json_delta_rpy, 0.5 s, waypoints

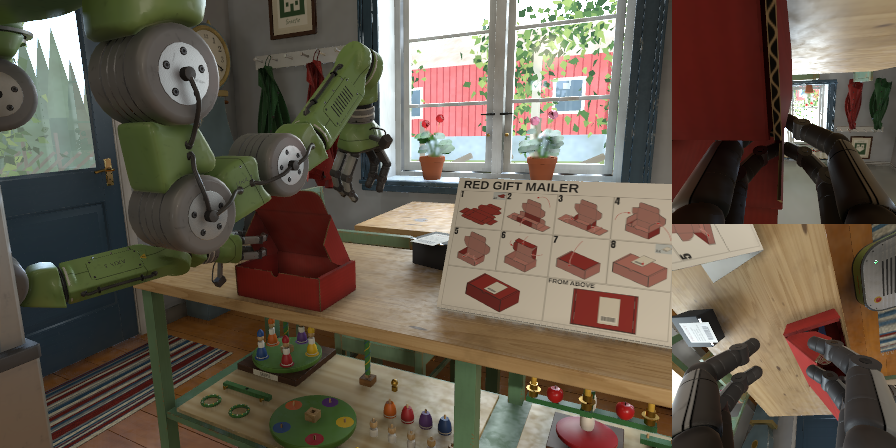R 605 -200 259, 24 12 -96, -91 38 -17, 53, tips 18 -34 146, 18 35 147, -18 34 146, -18 -34 147. L 593 88 113, 99 -9 -12, 9 99 6, 0, tips 18 4 146, 18 -8 145, -18 -7 145, -18 5 145. Base. Camera -306 -697 403, 83 52 -21, 52 -85 -3

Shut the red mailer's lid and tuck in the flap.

{"right": {"position": {"x": 7.7, "y": 15.0, "z": 3.8}, "rotation": {"roll": -2.5, "pitch": 3.8, "yaw": 21.5}, "thumb": {"thumb_x": 0.0, "thumb_y": -0.2, "thumb_z": 0.2}, "index": {"index_x": 0.0, "index_y": 0.4, "index_z": 0.0}, "middle": {"middle_x": 0.0, "middle_y": 0.6, "middle_z": 0.1}, "ring": {"ring_x": 0.0, "ring_y": 0.3, "ring_z": 0.1}}, "left": {"position": {"x": 0.0, "y": 1.0, "z": -4.9}, "rotation": {"roll": 0.3, "pitch": 0.4, "yaw": 0.0}, "thumb": {"thumb_x": 0.1, "thumb_y": -25.1, "thumb_z": -16.7}, "index": {"index_x": 0.0, "index_y": 35.4, "index_z": -23.4}, "middle": {"middle_x": 0.0, "middle_y": 33.6, "middle_z": -22.9}, "ring": {"ring_x": 0.0, "ring_y": -32.1, "ring_z": -21.2}}}
